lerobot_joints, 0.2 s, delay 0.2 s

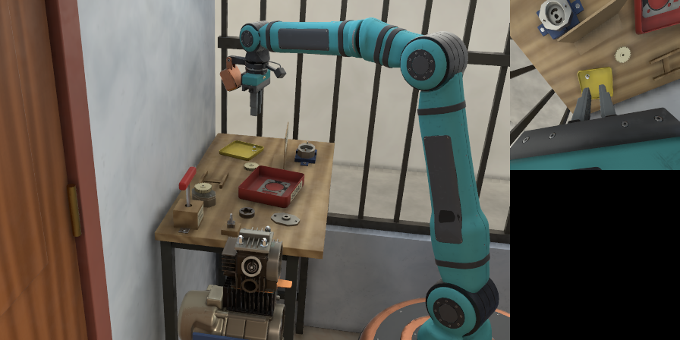R joints 44 12 86 0 82 -21, 585 -499 149, 0 1 -100, 39 92 1, 16. Base. Camera 590 1138 712, 0 -91 -42, -100 -1 3
{"j1.pos": 43.7, "j2.pos": 12.5, "j3.pos": 85.8, "j4.pos": 0.3, "j5.pos": 81.7, "j6.pos": -21.1, "grip.pos": 15, "forward.pos": 0.0, "left.pos": 0.0, "turn_left.pos": 0.0}

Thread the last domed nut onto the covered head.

{"j1.pos": 45.3, "j2.pos": 15.9, "j3.pos": 91.2, "j4.pos": -0.2, "j5.pos": 72.6, "j6.pos": -27.0, "grip.pos": 15, "forward.pos": 0.0, "left.pos": 0.0, "turn_left.pos": 0.0}
